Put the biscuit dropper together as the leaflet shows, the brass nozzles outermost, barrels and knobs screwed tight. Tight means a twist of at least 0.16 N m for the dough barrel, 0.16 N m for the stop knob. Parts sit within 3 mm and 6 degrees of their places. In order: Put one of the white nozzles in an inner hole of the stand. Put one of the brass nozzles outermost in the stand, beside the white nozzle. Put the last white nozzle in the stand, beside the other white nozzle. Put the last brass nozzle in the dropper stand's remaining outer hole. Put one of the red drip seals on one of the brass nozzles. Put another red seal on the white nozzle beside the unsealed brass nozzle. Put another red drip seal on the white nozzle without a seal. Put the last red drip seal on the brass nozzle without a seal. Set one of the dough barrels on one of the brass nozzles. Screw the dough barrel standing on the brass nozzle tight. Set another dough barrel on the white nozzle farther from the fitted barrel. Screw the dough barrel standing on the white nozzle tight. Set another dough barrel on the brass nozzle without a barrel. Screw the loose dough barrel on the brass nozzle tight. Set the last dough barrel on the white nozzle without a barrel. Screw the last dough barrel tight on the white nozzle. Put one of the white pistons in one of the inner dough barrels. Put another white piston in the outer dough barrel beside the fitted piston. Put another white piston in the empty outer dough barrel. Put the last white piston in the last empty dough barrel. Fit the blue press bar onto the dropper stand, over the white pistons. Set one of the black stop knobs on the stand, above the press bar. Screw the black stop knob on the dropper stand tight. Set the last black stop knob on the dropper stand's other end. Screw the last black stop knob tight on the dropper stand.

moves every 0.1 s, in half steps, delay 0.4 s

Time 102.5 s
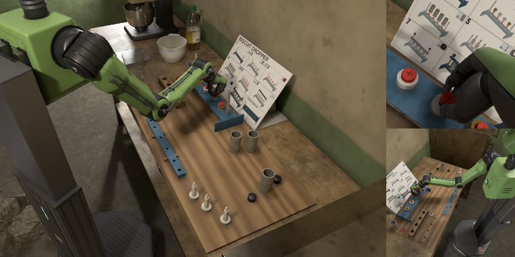C542 R528716554494599511582498557017t515531624i524563625m506562625r490543556e467676476

hold
Rt500512497
hold
hold
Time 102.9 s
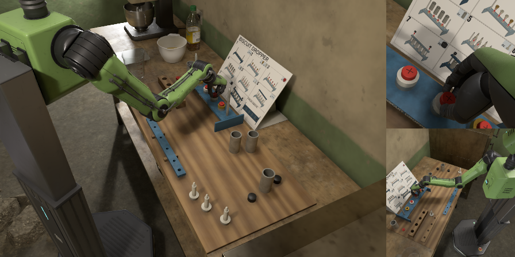C542 R529717554494599512582498557017t515531624i524563625m506562625r490543556e467676476

hold
R497502501
hold
hold
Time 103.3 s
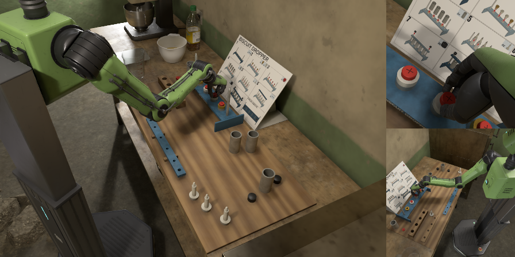C542 R529717554494599512582498557017t514531624i524562625m506562625r490543556e467676476

hold
Rt501506498i499496499m500498499
Rt501500500i500499500m500499500
Rt500499500i500502500m500501500
Rt500498500i500503500m500503500
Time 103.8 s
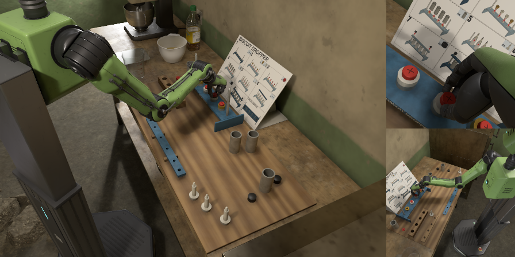C542 R528717554494599512582498557017t514531624i524563625m506562625r490543556e467676476

Rt500497500i500504500m500505500
Rt500494500i500506500m500508501r500499502
Ri500505500m500508501r500499505
Rm500504501r500499505
Rt501499500r500499506
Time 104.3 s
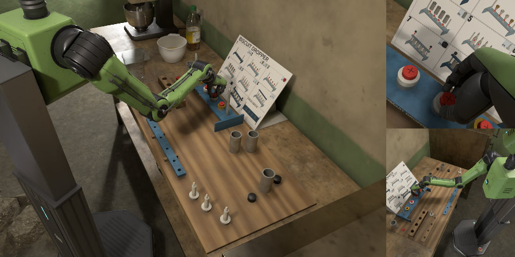C542 R528718554494599512582498557021t514528624i524565625m506564624r490543556e467677476

Rr500499505
R500490500t501497500i500504500m501503500r500499504
R500472500
R496460488500502500500t500497500
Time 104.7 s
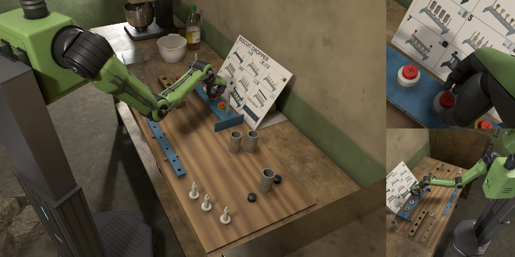C542 R528718554494599512582498557033t514523625i524570626m506572625r490542560e467677476

R490462467498504499500r500500501
R482480443497504498500
R478498427495504497500
R477514421494504498500
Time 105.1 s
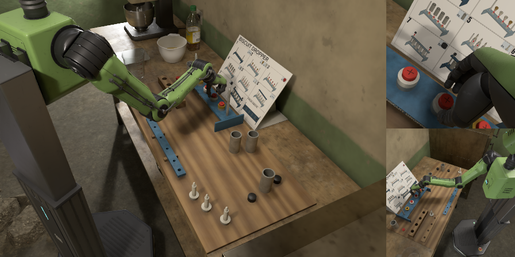C542 R528714554494599512582498557039t515520625i524574626m507574625r490540565e467677475

R478520427494504498500
R482522436494504498500
R482522446497504498500
R487516461
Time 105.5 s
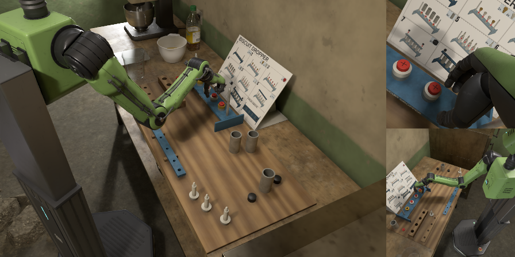C542 R525710543496599510584498555040t515519625i524575626m507575625r490540566e464681467

hold
R499502497
R501500503499500502500
hold
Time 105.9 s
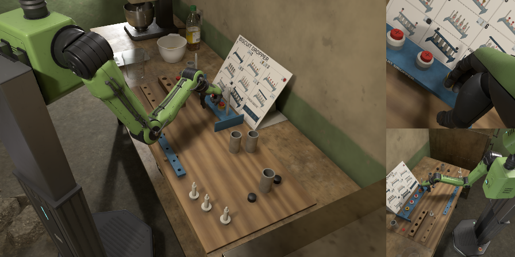C542 R520715527498600507586498552040t515519625i524575626m507575625r490540566e460686452

hold
B500500503
B500500511
R500500500 B500500524
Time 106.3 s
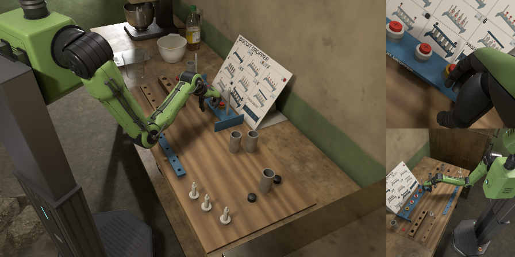C542 R520716526498600506586499551040t515519625i524575626m507575625r490540566e460686452

R499500502 B500500536
B500500547
R499500502 B500500556
R499500502 B500500564
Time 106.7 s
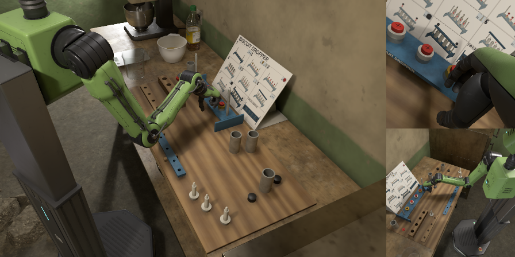C542 R519716529498600506585499553040t515519625i524575626m507575625r490540566e460686454

B500500570
B500500575
R499500501 B500500578
B500500579
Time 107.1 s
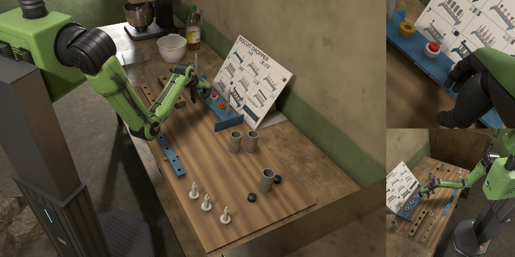C542 R506716548497600506576499565040t515519625i524575626m507575625r490540566e459686466

B500500577
B500500573
B500500568
B500500562
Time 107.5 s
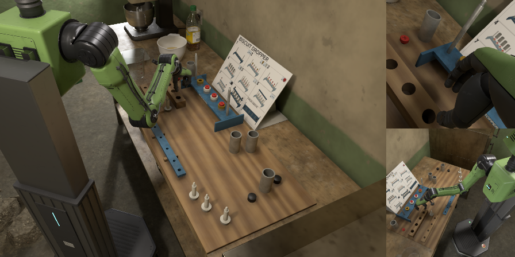C542 R482716572495600505559499581040t515519625i524575626m507575625r490540566e454686482

B500500553
B500500542
R502500499 B500500530
B500500519
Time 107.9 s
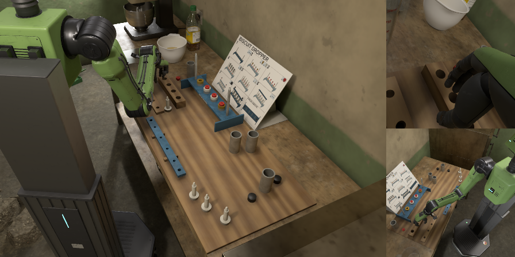C542 R454716590495600504540499591040t515519625i524575626m507575625r490540566e447686495

hold
R501500498
hold
hold
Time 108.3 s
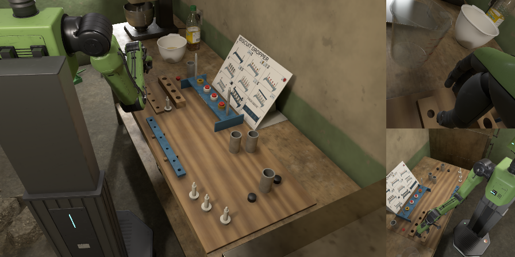C542 R439716596494600503530499595040t515519625i524575626m507575625r490540566e443686500

hold
R502500501500500500500
R519504509499504498500
R538506519499508496500
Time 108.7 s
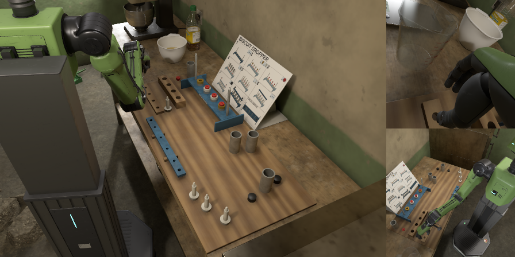C542 R437716597494600503529499596040t515519625i524575626m507575625r490540566e443686501

R558512530498510494500
R572514536497510490500
R586516543495508489500
R596518546494508487500
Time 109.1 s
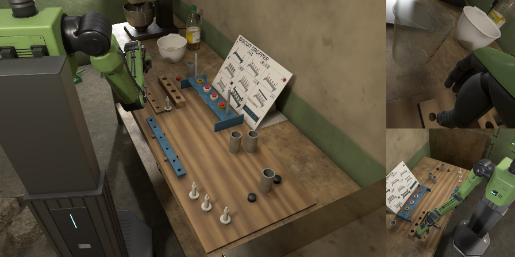C542 R440716598495600503531499595040t515519625i524575626m507575625r490540566e443686501

R595516545494506487500
R590514542494504487500
R580512536495502489500
R569512533498502492500
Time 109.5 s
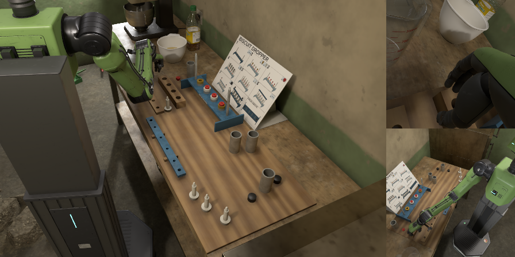C542 R456720606502600500537499593040t515519625i524575626m507575625r490540566e450682509

R559510527498502494500
R549506520499502496500
R530502511
hold
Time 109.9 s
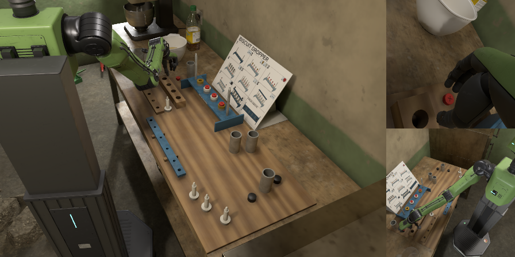C542 R477724616511599495540500592040t515519625i524575626m507575625r490540566e455672522

hold
hold
hold
hold
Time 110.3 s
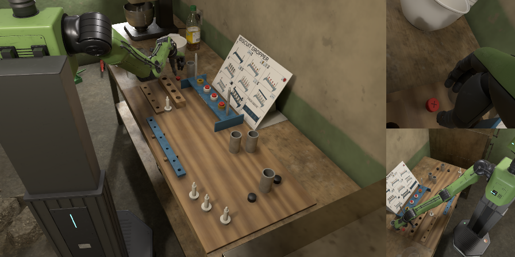C542 R483725619513599494541500591040t515519625i524575626m507575625r490540566e457668527

hold
R501500502
hold
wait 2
R498514501500496500500
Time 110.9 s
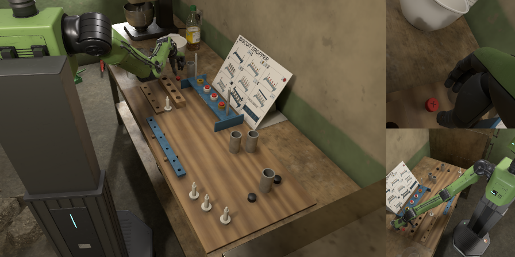C542 R483725619513599494541500591040t515519625i524575626m507575625r490540566e457668526

R496530499
R496538499500494500500
R498536501
R500532500500496500500
R500528500
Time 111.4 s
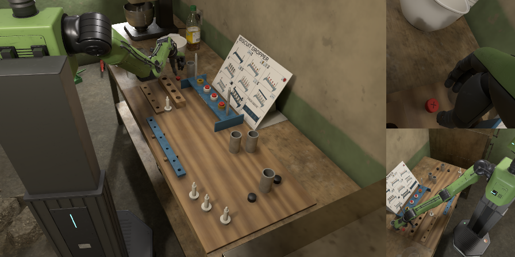C542 R483726619513599495540500592040t515519625i524575626m507575625r490540566e457668527

R500516500500498500500
hold
hold
Rt500505500i500495500m500495500
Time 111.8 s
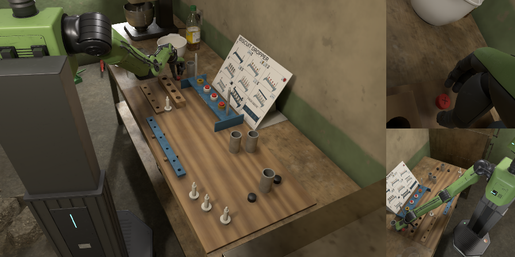C542 R483734619513599495537500593040t515519625i524575626m507575625r490540566e455666529

R499500498t500513500i500487500m500488500
Ri500487500m500488500
Rt500505499i500498499m499498499r500500499
Rt500499500i500498500m500497500
Rt500504499i500496499m500497499
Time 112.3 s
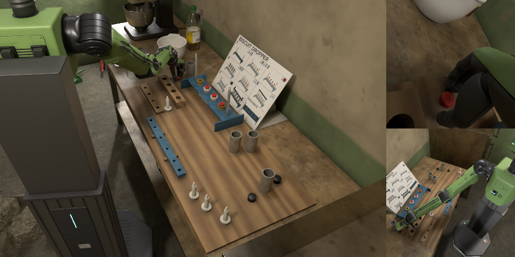C542 R483736619513599495536500593035t515522625i524572626m507572626r490540566e455666529

Rt501509498i499492499m500494499r500500498
Rt501514496i499492498m499494498r500500497
R500496500r500500497
R500476500500502500500m500494498r500500497
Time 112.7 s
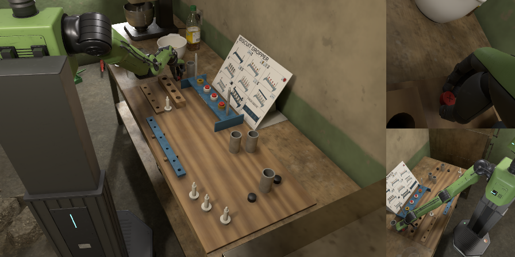C542 R483736619513599495536500593021t515529624i524565625m506565625r490540566e455666529

R501450496500506500500r500500497
R501426481500512500500i498492498
R501412465500518500500r500501497
R502402448500522500500
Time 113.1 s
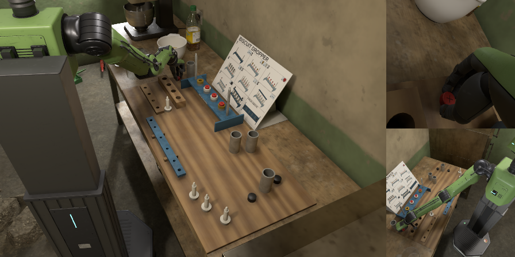C542 R483735619513599495537500593016t515531624i524562626m506562625r490540562e455667528

R505398434498528501500
R512400424498536501500t502511497i499493497m500495498r500501498
R522408419498542501500
R539426415498548499500t502510497i499493498m500496498
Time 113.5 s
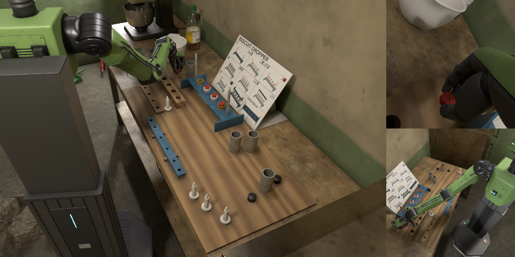C542 R483718614513599494546500589016t515531624i524562626m506562625r490541559e461671519

R554448417498554499500t502512497m499495498r500501499
R572492437498550499500
R583534461498542499500i498492497
R579558485498528499500t501512497
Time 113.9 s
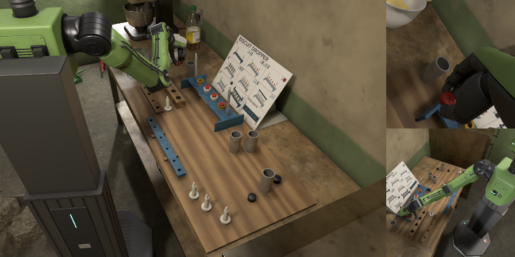C542 R486700599511599492565500576016t515530624i524562625m507561625r490542557e468671513

R565562501500516500500
R548556510
R538548510502500501500
R525540508
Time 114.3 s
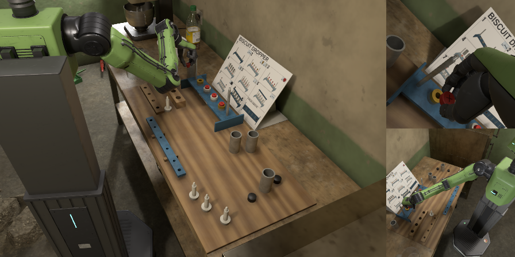C542 R502699585508599487589499546016t515530624i524562626m506561625r490543556e478667507

R516534504500496500500
R507520502500496500500t502511497i499493498m500497499
hold
hold
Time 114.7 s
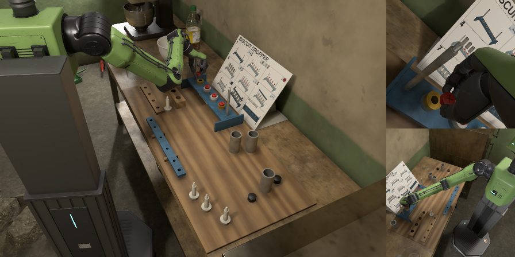C542 R511711587506599487590500543016t515530624i524562625m506561625r490543556e477667509

hold
hold
hold
R500500500504504501500
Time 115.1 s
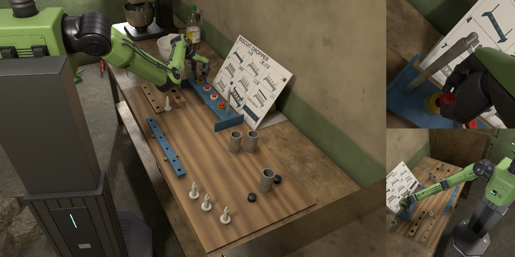C542 R513714588506599487590500544016t515531624i524562625m506560625r490543556e477667509

R499500502506506500500t502510497m501498499
R499502502504504501500
R498504501
R500506500i499492498
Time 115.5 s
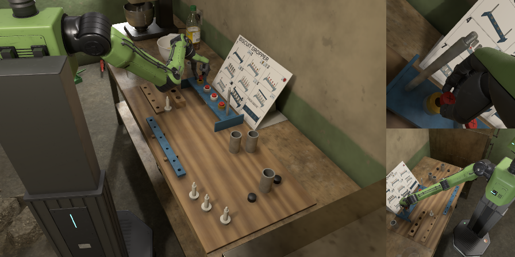C542 R513714588506599488590500543015t515531624i524562626m506560625r490543556e477667509

R500508500500498500500
R500508500t502511497
R498508501500498500500
R498508501500498500500
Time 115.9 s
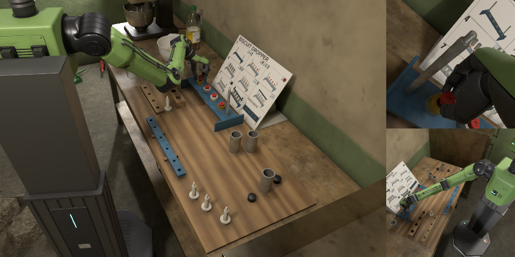C542 R513715588505599490591499542016t515531624i524562626m507560625r490543556e477668508

R500508500
R500504500502498499500
hold
R499500498500500500500
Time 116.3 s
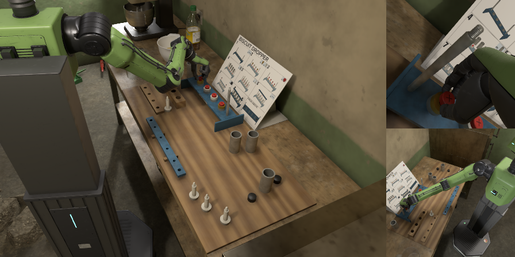C542 R513717588505599490590499543016t515531624i524562626m507561625r490543556e477668508

hold
R500500500t501508498i499494498m500497499
Rt500503500i499498500m500499500
Rt500499500i500501500m500501500
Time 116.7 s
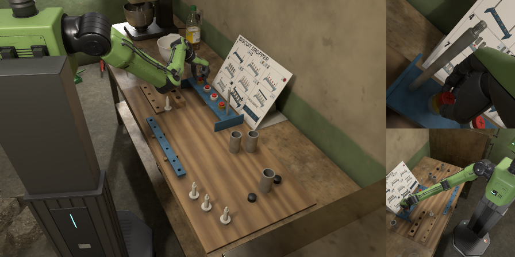C542 R513717588506599491590499544016t515531624i524562626m507562625r490543556e477668508

Rt500498500i500503500m500502500
Rt500497500i500504500m500504500
Rt500496500i500504500m500505500
Rt500495500i500507500m500507500r500498504
Rr500499505
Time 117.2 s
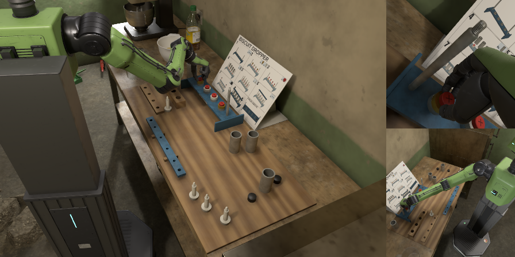C542 R513717588506599491590499544019t515529625i525563626m507563625r490543556e477668508

Ri499503500r500499505
Rr500499506
R500496500t500497500i499502499m500503500
R500478500500506500500t500489500i500511499m500511500r500499504
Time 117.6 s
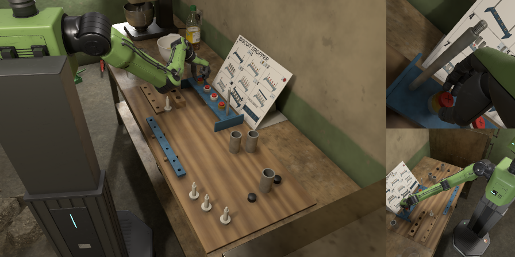C542 R513718588506599491590499544030t515524624i525570626m507569625r490542558e477668508

R499454502502510499500t500485500i500514500m500514500
R496432507504516501500
R494420516509518502500t500494500
R488416541514514505500
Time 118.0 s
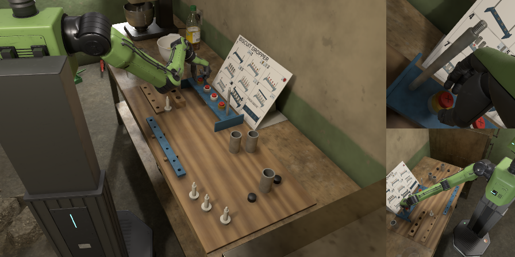C542 R513717588506599491590499544034t515522624i524572626m507572625r490541564e477668508

R481422565519506507500
R472448586524496510500
R469476598524488510500
R470506595524486510500
